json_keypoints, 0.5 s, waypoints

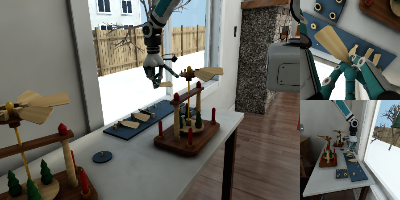R 631 -179 176, 0 -3 -100, 62 78 -2, 90, tips 0 -124 123, 10 -3 149, -8 -10 124, 13 -17 93, -15 -2 151. Base. Camera 178 709 423, 46 -83 -31, -88 -47 -5
{"arm": {"points": [631.3, -175.6, 295.6, 596.9, -221.8, 176.9, 664.8, -135.9, 174.3], "thumb": [0.0, -124.2, 123.4], "index": [9.9, -2.6, 149.4], "middle": [-8.0, -10.4, 124.4], "ring": [12.8, -16.6, 92.8], "little": [-15.4, -2.5, 151.4]}, "base": [0.0, 0.0, 0.000]}

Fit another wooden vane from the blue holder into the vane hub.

{"arm": {"points": [552.5, -133.7, 375.3, 558.1, -191.4, 256.8, 550.1, -82.2, 253.9], "thumb": [0.0, -123.5, 123.1], "index": [-1.6, -1.3, 143.5], "middle": [-8.1, -10.5, 124.4], "ring": [12.8, -16.6, 92.7], "little": [-5.6, -1.7, 147.3]}, "base": [0.1, 0.0, 0.000]}
